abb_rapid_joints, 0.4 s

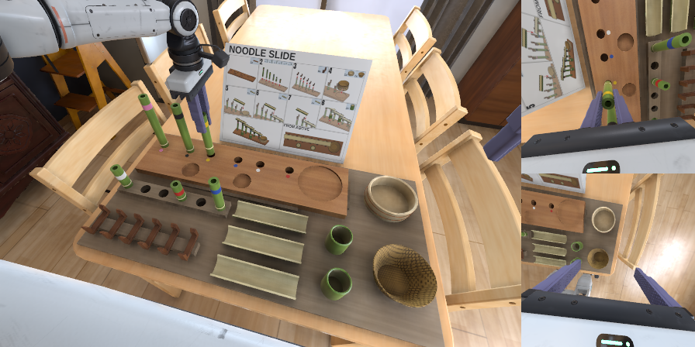R joints 128 56 -103 104 115 -103 48, 409 -285 1074, 0 0 -100, 0 -100 0, 128. L joints 100 34 -114 63 106 -78 -65, 588 290 861, 0 0 -100, -100 1 0, 24. Torso joints 317. Base. Head 14 52. Camera 143 18 1279, 60 15 -79, 24 -97 0
T_ROB_R: MoveAbsJ [128.4,56.2,-103.4,103.7,115.0,-103.2,47.9], vmax, fine, tool0;
T_ROB_R: g_MoveTo 128.0;
T_ROB_L: MoveAbsJ [99.6,34.1,-113.6,62.9,105.8,-77.8,-65.1], vmax, fine, tool0;
T_ROB_L: g_MoveTo 24.1;
Set_torso [317.5];
Set_base [0.0,0.0,0.0];
Set_head [14.1,52.0];

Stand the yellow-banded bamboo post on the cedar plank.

T_ROB_L: MoveAbsJ [97.2,33.9,-113.5,62.6,104.7,-75.8,-65.0], vmax, fine, tool0;
T_ROB_L: g_MoveTo 0.0;
Set_base [-0.2,0.0,0.0];
Set_head [14.2,51.8];
